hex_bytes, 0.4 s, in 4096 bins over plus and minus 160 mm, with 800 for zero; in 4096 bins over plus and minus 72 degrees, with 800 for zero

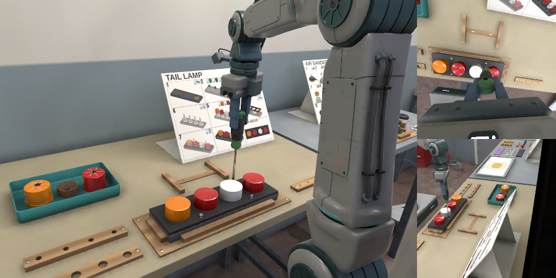R 93 273 756, 1 100 1, 66 -1 75, 31. Base. Camera 1351, 2 40 92, 100 -6 0

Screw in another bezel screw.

8057E87FD7FF81525FCE3800800800
